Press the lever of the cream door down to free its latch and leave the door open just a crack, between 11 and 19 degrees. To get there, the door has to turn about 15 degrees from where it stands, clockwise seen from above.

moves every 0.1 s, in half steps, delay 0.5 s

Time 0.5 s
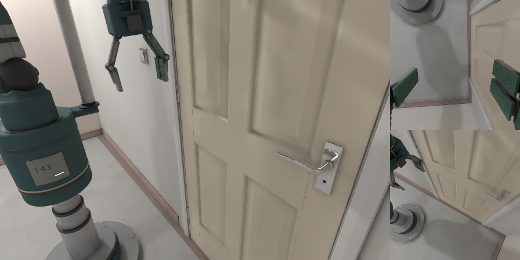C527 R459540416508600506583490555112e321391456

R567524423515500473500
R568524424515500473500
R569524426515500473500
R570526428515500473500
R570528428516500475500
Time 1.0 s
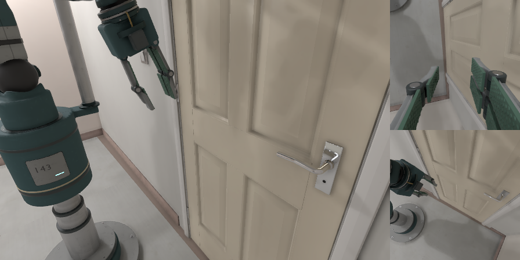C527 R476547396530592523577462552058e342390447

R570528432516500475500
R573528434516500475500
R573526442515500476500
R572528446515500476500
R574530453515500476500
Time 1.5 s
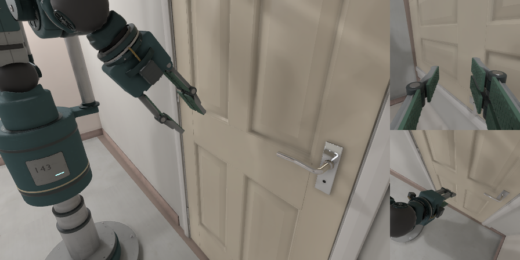C527 R495554375551577538563436544058e366396424

R580532459515500476500
R579532471515500476500
R571528485515502479500
R562526501513502482500
R546520512508500486500
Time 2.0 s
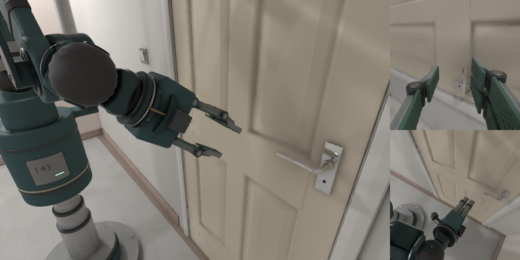C527 R515562359566556549545417533058e388411398

R532512514504500491500
R515504511
hold
hold
hold
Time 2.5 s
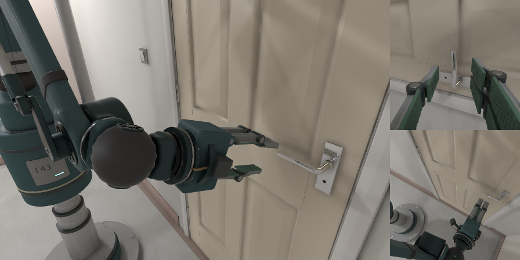C527 R534570356575536556529407522058e405427383

R515508506500500500488
R534518515500500500480
R549528524
R556530531
R561532535
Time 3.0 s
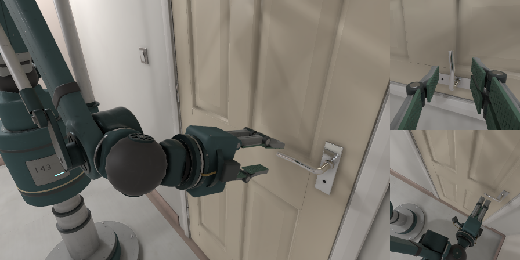C527 R536570357575535556528406521058e407428383

R557528534
R546522529
R532516524500502500462
R517508515
R510504507
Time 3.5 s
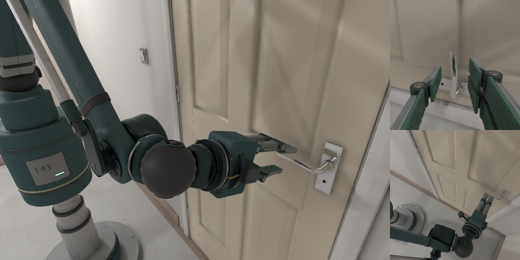C527 R549577364575534556527406521038e417435383

hold
hold
R506508505497500498500
R506512505492500491500
R508522503487502488500
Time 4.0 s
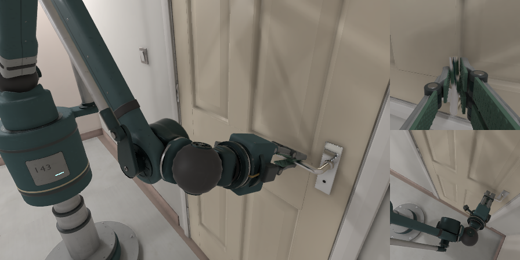C527 R556581369576534556527406521016e422438385

R508528503477502483500
R510532500474502481500
R511530498475502484500
R512530497475502484500
R514528495473502483500
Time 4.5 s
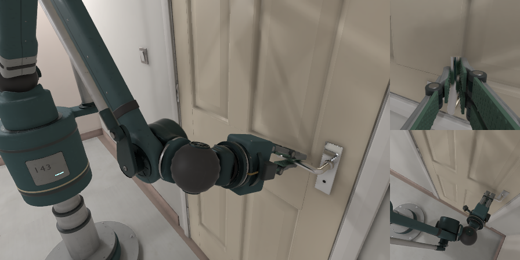C527 R557582369578533553519407531014e423439385

R516528492473502483500
R517526490475502484500
R517522490476502485500
R516518492483500490500
R515512493491502496500
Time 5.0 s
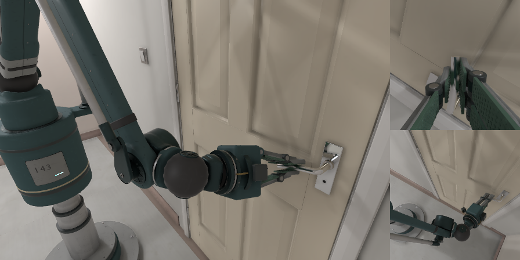C527 R557588368585529543500417556014e426442384

hold
hold
R506506492
R500506490
R489506482499506502500
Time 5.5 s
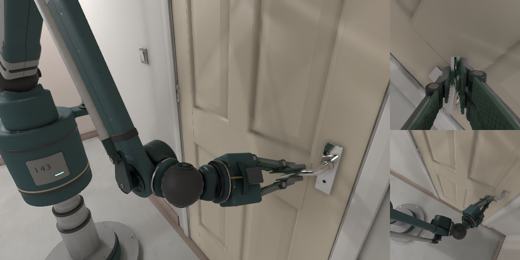C527 R558591366589524538489430570014e429447383

R476506475500508503500
R465504470504510505500
R460502470508510506500
R451498472516510512500
R446492473525510516500
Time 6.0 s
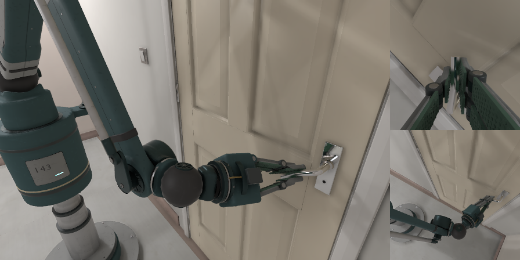C527 R557592366590525537491430571014e428446383

R442490475530512520500
R442490475531512518500
R442490477533512516500
R445490480533510516500
R451490482534510515500
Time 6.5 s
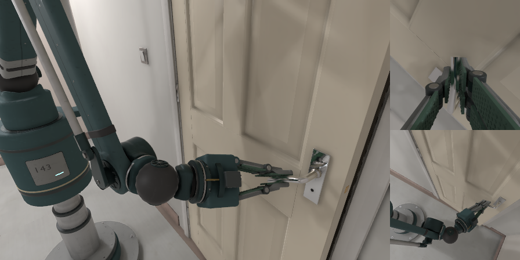C527 R544589360591528531503422563014e421440381

R457492484532510514500
R465494487529510511500
R474494491527508510500
R485496494525506511500
R491500496521504508524
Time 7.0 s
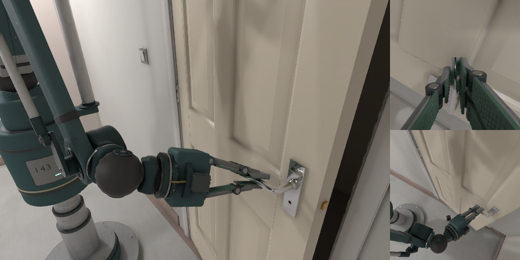C527 R528584355589533531520410538014e409431381

R497502498518502506500
R500504500515502506500
R503504500
hold
R500500500
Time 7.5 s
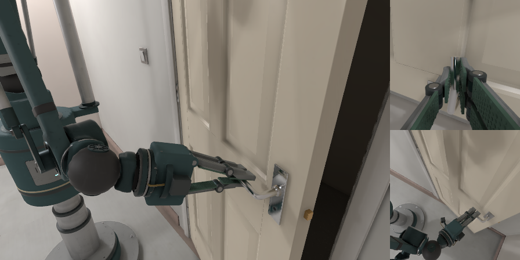C527 R521581353588534533529406520014e403427381

hold
hold
hold
R483494493
R463486486
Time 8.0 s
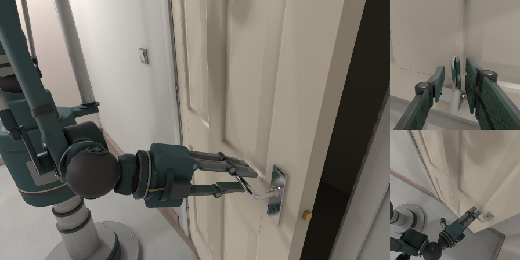C527 R521581353588534534531406514038e403428380

R439476478
R425472470500500500537
R419470468
R427474471
R444480479
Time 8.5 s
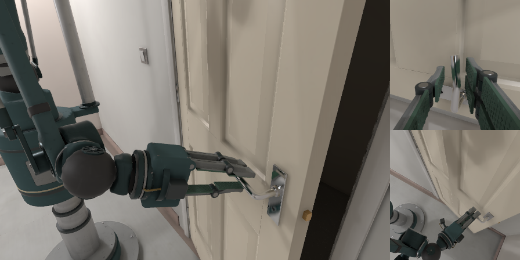C527 R517580351588534534531406513038e401426380

R462488484
R482494491
hold
hold
hold
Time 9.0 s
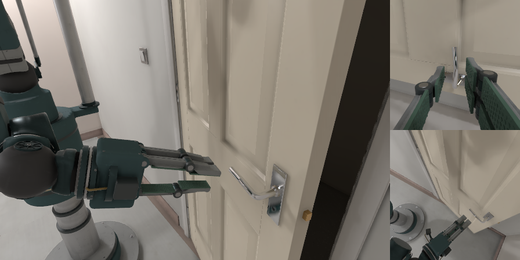C527 R498572344588534534531406513038e387419379

hold
hold
hold
hold
hold
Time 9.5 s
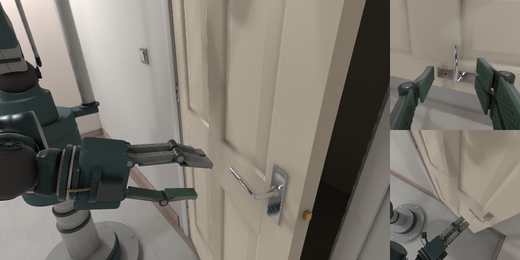C527 R495572343588534534531406513075e385419379

hold
hold
hold
hold
hold
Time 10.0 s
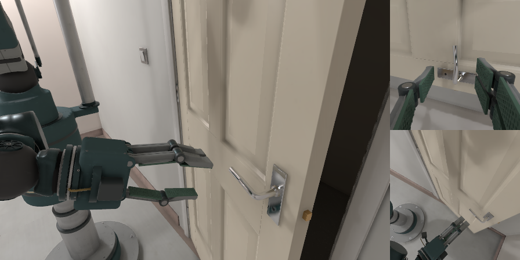C527 R496572343588534534532406513075e385419379

done
